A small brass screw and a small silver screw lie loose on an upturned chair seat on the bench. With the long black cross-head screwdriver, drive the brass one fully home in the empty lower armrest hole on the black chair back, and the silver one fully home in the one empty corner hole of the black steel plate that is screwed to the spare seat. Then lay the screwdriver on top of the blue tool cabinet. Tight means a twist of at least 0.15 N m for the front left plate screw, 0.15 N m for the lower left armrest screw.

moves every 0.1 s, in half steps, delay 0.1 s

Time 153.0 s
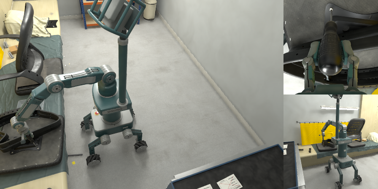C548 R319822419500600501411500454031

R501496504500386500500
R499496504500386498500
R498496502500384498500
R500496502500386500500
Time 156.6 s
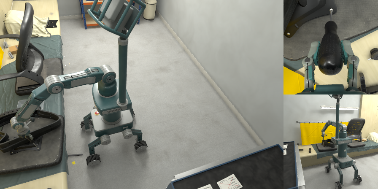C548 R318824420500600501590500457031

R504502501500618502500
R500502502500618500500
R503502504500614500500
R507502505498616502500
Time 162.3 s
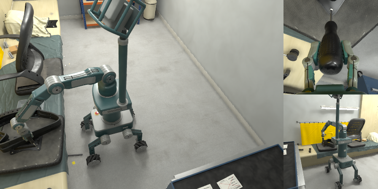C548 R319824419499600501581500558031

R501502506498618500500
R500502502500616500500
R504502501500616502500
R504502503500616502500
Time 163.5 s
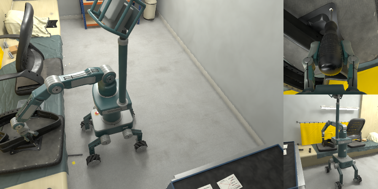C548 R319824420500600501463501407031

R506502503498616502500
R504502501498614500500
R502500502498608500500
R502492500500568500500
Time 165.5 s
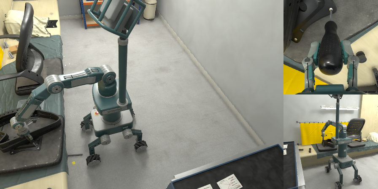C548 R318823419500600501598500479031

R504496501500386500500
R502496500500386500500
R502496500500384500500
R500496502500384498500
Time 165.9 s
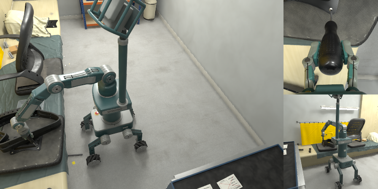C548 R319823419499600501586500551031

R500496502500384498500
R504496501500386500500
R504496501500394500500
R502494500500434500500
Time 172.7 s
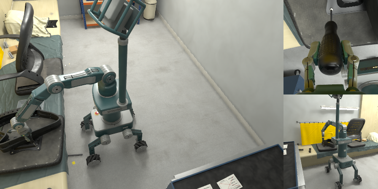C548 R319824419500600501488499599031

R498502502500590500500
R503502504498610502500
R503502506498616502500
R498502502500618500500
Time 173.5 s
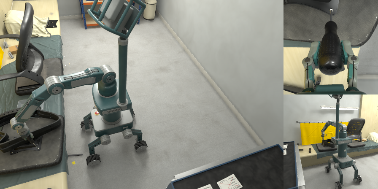C548 R318825420500600500598500518031

R502502502500616502500
R503502506498616502500
R505502505498618502500
R501502504500616500500
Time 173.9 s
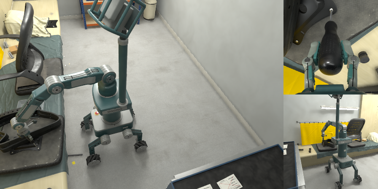C548 R318825420500600500578500438031

R503502504500616500500
R503502504500616500500
R508502501500616502500
R508502501500618502500
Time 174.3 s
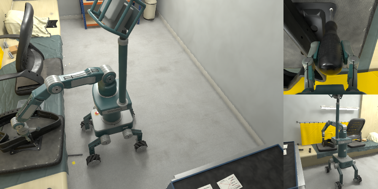C548 R318825420500600500515500401031

R504502503498616500500
R504502501498616500500
R504502501498616500500
R502502502498618500500
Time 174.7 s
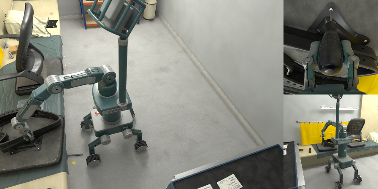C548 R319825420499600501435500424031

R500502502498610500500
R500494500500568500500
R504486499500516502500
R504486499500458502500
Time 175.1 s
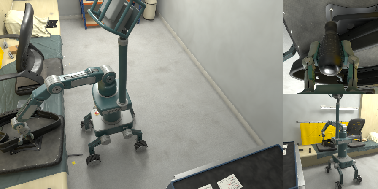C548 R319825420500600501401500485031

R502490502500410500500
R499496506500390498500
R499496506500386498500
R501496504500386500500
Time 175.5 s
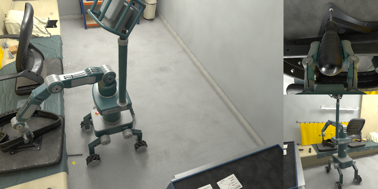C548 R319824420500600501430500429031

R500494502500386500500
R500496502500384500500
R496496503500386498500
R496496503500386498500
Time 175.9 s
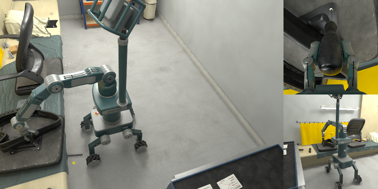C548 R319823420499600500497500400031

R500496500500386500500
R500496498500386500500
R500494500500386500500
R500496500500386500500
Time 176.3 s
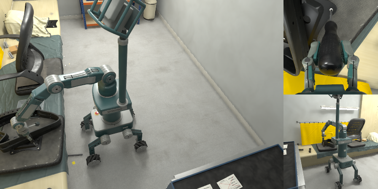C548 R318823419500600501580501440031

R502496500500386500500
R502496500500384500500
R502496500500386500500
R502496500500384500500
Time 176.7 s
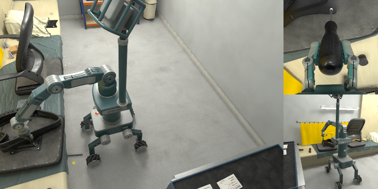C548 R319823419499600501599501510031

R500496500500386498500
R500496502500386498500
R504496501500386500500
R504496499500386500500
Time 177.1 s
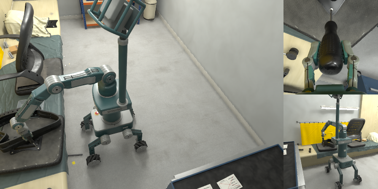C548 R318823419500600501557500582031

R504496501500392500500
R502496502500432500500
R501494504498476500500
hold
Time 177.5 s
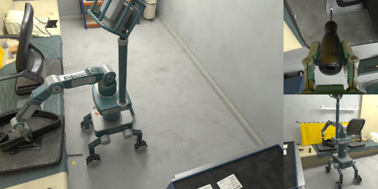C548 R319824419499600501488499599031

R500496502500500500500
hold
hold
R502504502
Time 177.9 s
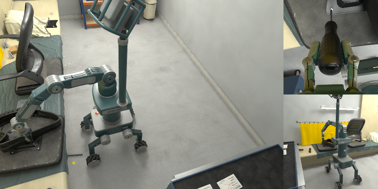C548 R319824419499600501488499599031

R500510502500508500500
R500508500500548500500
R498502500500590500500
R503502504498610502500
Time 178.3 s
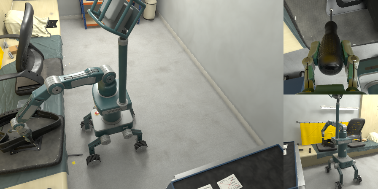C548 R319825419500600501503499600031

R503502504498616502500
R499502504498614500500
R499502504498616500500
R503502504498616502500
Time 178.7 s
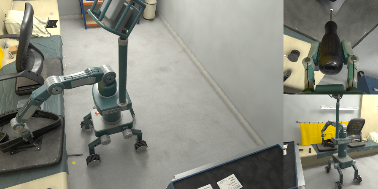C548 R319825419500600501576500566031

R502502502500616502500
R501502506498616500500
R501502506498616500500
R503502504500618502500
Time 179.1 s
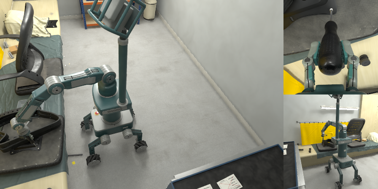C548 R318825420500600500597500476031

R504504503500618502500
R501502504500616500500
R503502504500614500500
R506504503500614502500
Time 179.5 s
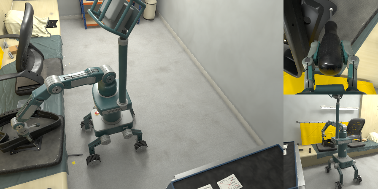C548 R318825420500600501554501416031

R506504501500616502500
R504504503498616500500
R504504503498616500500
R504504503498616500500
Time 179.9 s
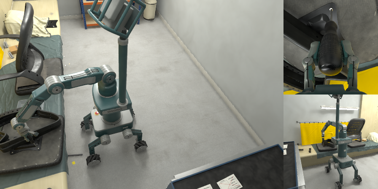C548 R319825420499600501462501408031

R504504501498616500500
R502504502498616500500
R506502501498608502500
R504494503498570502500
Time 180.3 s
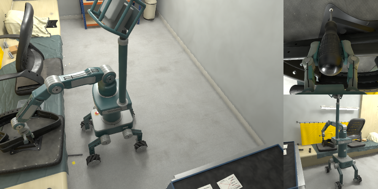C548 R319825420500600501409500458031

R502488500500518500500
R498486502500458498500
R502490502500410500500
R500494502500390500500
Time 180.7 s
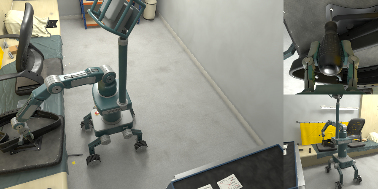C548 R319824420500600501406500465031

R501496504500386500500
R499496504500386498500
R496494503500384498500
R500496502500384500500
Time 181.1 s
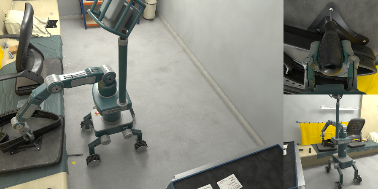C548 R319824420500600500454500411031

R500496500500386500500
R500496500500384500500
R500496502500384500500
R500496502500384500500
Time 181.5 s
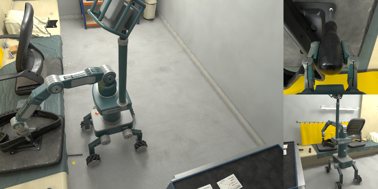C548 R319824420500600501548501412031

R500496500500386500500
R498496500500386498500
R498496500500384498500
R502496500500386500500
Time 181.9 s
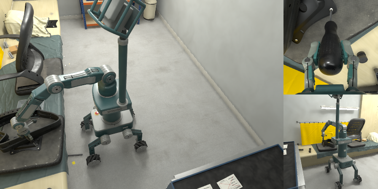C548 R318824419500600501595501468031

R504496499500388500500
R504496499500386500500
R504496499500384500500
R504496499500384500500
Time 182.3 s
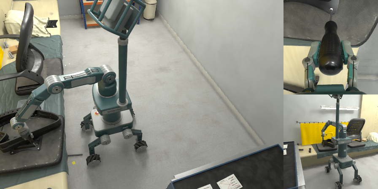C548 R319824419500600501586500550031

R502494502500384500500
R500496502500386498500
R500496502500394498500
R502496502500432500500
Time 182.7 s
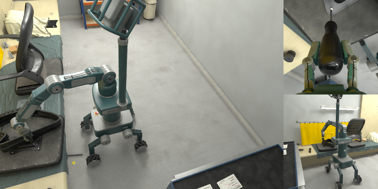C548 R319824419500600501518499598031

hold
hold
hold
R500504502
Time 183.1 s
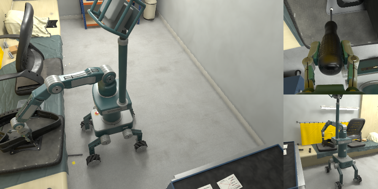C548 R319824419499600501489499599031

R500512502
R500510502500498500500
hold
R503502506498500500500
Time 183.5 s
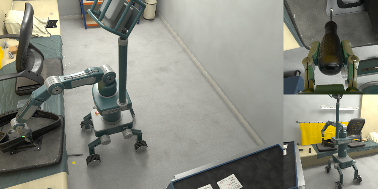C548 R319825419499600501488499599031

hold
hold
R502502502500548500500
R500502502500596500500
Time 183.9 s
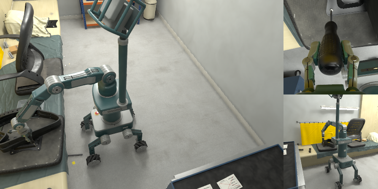C548 R319825419499600500492500600031

R500502502500614500500
R500502502500614500500
R500502502500614500500
R501502506498616500500
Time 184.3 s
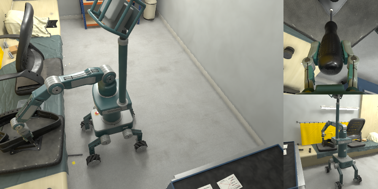C548 R318825419500600501576500565031

R504502503498616502500
R502502502500618502500
R500502502500618500500
R501502506498616500500
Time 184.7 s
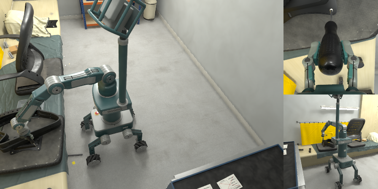C548 R318825419500600501600500496031

R502502502500616502500
R504502501500616502500
R504502501500618502500
R503502506498616500500
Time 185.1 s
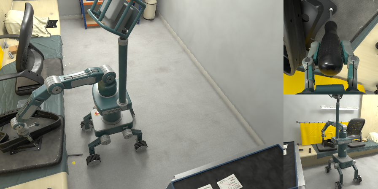C548 R319825419499600501563501422031

R503502506498616500500
R502502502500616500500
R504502501500618500500
R508502503498616502500
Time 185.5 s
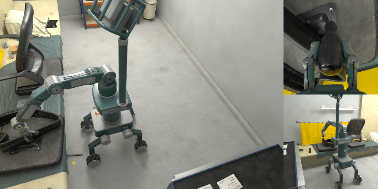C548 R319825420500600501482501402031

R506502501498616502500
R504502501498616500500
R502502502498616500500
R502500502498608500500
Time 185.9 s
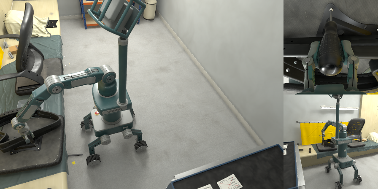C548 R319825420499600501414500449031

R500494498500570500500
R500486500500518500500
R503486504498458500500
R503490506498412500500
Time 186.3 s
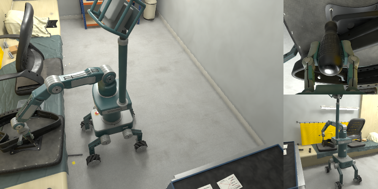C548 R319824419500600501402500482031

R500494502500390500500
R500496502500386500500
R500496502500384500500
R501496504500386500500
